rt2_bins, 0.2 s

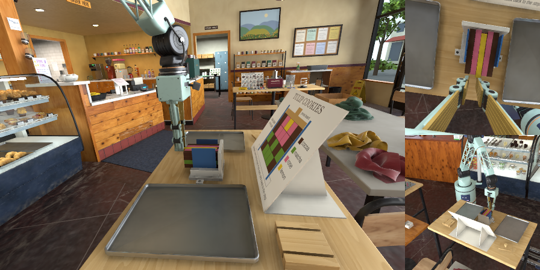R 687 293 102, 0 0 -100, -56 -83 0, 21. Base. Camera 489 -356 367, 38 86 -33, 90 -42 -5

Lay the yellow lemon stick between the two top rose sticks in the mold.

0 132 126 128 128 128 128 224 128 128 128
